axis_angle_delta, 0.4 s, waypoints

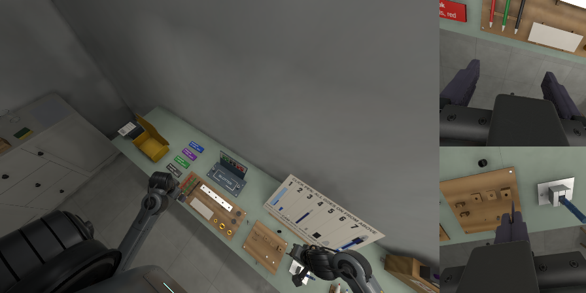R 326 -290 160, 0 0 -100, -7 -100 0, 5. L 234 315 211, 0 0 -100, 0 -100 0, 94. Base. Camera 216 37 970, 42 28 -86, 55 -84 0

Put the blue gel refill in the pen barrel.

right position: -2.8 -10.8 10.0; rotation: 0.03 0.97 -0.23 0.2; gripper: 0.6
left position: 0.0 0.0 0.0
base: 0.0 0.0 0.0
